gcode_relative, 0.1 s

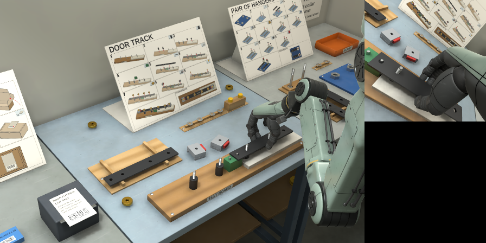R 550 -158 917, 0 0 -100, 98 18 0, 35, tips 19 28 148, 30 83 150, 8 83 150, -13 52 67. Base. Camera -355 666 1812, 71 -41 -57, -48 -87 4

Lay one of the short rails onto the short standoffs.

G91 G1 X0.0 Y0.0 Z0.0 A0.0 B0.0 C0.0 S37.9
M100 (thumb) -0.3 -1.2 -0.6
M100 (index) 0.1 1.2 0.2
M100 (middle) 0.1 1.2 0.3
